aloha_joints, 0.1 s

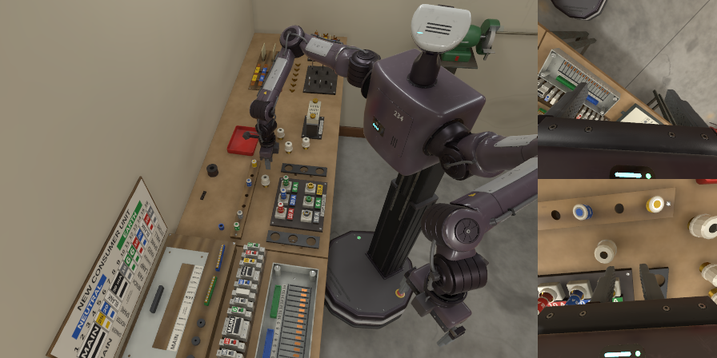R joints 90 72 -120 108 -60 -9 -21, 381 -358 107, 0 1 -100, -59 -81 0, 34. L joints -3 139 -3 97 -74 48 104, 403 480 471, 0 0 -100, 0 100 0, 110. Torso joints 923. Base. Camera 771 594 1249, -24 -59 -77, -90 43 -5
[-0.058, 2.427, -0.060, 1.686, -1.294, 0.832, 1.807, 1.00, 1.563, 1.262, -2.103, 1.876, -1.048, -0.154, -0.371, 0.31, 0.923, 0.000, 0.000, 0.000]

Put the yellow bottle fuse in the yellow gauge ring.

[-0.057, 2.427, -0.060, 1.686, -1.294, 0.832, 1.807, 1.00, 1.540, 1.270, -2.097, 1.710, -1.016, -0.081, -0.524, 0.31, 0.923, 0.000, 0.000, 0.000]
